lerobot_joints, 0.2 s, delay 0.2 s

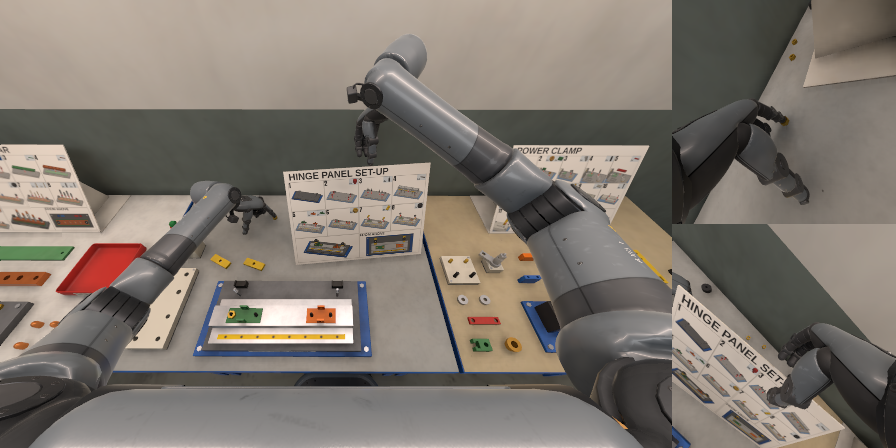R joints 64 39 -43 93 60 -94 43, 632 -81 311, -27 -2 -96, 94 22 -27, 46, tips 17 14 124, 26 76 125, 6 77 125, -15 76 121. L joints 27 39 -26 76 61 -57 -27, 635 281 24, -5 4 -100, -76 65 6, 72, tips 17 13 122, 29 -107 123, 6 -43 74, -13 -40 67. Torso joints 767. Base. Head 0 52. Camera 125 0 665, 61 0 -79, 0 -100 0
{"right_j1.pos": 63.7, "right_j2.pos": 39.0, "right_j3.pos": -42.6, "right_j4.pos": 93.4, "right_j5.pos": 60.1, "right_j6.pos": -93.9, "right_j7.pos": 42.7, "right_grip.pos": 48, "right_thumb_x.pos": 17.3, "right_thumb_y.pos": 13.9, "right_thumb_z.pos": 123.9, "right_index_x.pos": 26.2, "right_index_y.pos": 76.5, "right_index_z.pos": 124.9, "right_middle_x.pos": 5.6, "right_middle_y.pos": 76.7, "right_middle_z.pos": 124.6, "right_ring_x.pos": -15.2, "right_ring_y.pos": 76.4, "right_ring_z.pos": 121.2, "left_j1.pos": 27.0, "left_j2.pos": 39.2, "left_j3.pos": -26.0, "left_j4.pos": 76.4, "left_j5.pos": 60.8, "left_j6.pos": -57.4, "left_j7.pos": -26.7, "left_grip.pos": 75, "left_thumb_x.pos": 16.6, "left_thumb_y.pos": 13.0, "left_thumb_z.pos": 121.8, "left_index_x.pos": 29.1, "left_index_y.pos": -106.6, "left_index_z.pos": 123.2, "left_middle_x.pos": 5.6, "left_middle_y.pos": -43.4, "left_middle_z.pos": 74.4, "left_ring_x.pos": -13.1, "left_ring_y.pos": -40.4, "left_ring_z.pos": 66.6, "t1.pos": 767.3, "forward.pos": 0.0, "left.pos": 0.0, "turn_left.pos": 0.0, "pan.pos": 0.0, "tilt.pos": 52.1}

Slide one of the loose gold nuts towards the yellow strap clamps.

{"right_j1.pos": 65.0, "right_j2.pos": 35.1, "right_j3.pos": -45.2, "right_j4.pos": 87.7, "right_j5.pos": 58.1, "right_j6.pos": -91.0, "right_j7.pos": 41.9, "right_grip.pos": 41, "right_thumb_x.pos": 17.2, "right_thumb_y.pos": 18.5, "right_thumb_z.pos": 123.8, "right_index_x.pos": 26.2, "right_index_y.pos": 74.5, "right_index_z.pos": 124.9, "right_middle_x.pos": 5.6, "right_middle_y.pos": 74.7, "right_middle_z.pos": 124.6, "right_ring_x.pos": -15.6, "right_ring_y.pos": 75.4, "right_ring_z.pos": 121.1, "left_j1.pos": 20.0, "left_j2.pos": 44.1, "left_j3.pos": -22.8, "left_j4.pos": 83.0, "left_j5.pos": 63.0, "left_j6.pos": -58.0, "left_j7.pos": -28.2, "left_grip.pos": 72, "left_thumb_x.pos": 16.9, "left_thumb_y.pos": 12.5, "left_thumb_z.pos": 122.3, "left_index_x.pos": 28.1, "left_index_y.pos": -100.5, "left_index_z.pos": 125.2, "left_middle_x.pos": 5.6, "left_middle_y.pos": -43.4, "left_middle_z.pos": 74.5, "left_ring_x.pos": -13.3, "left_ring_y.pos": -40.1, "left_ring_z.pos": 66.1, "t1.pos": 767.1, "forward.pos": -0.1, "left.pos": 0.0, "turn_left.pos": 0.0, "pan.pos": 0.0, "tilt.pos": 52.0}
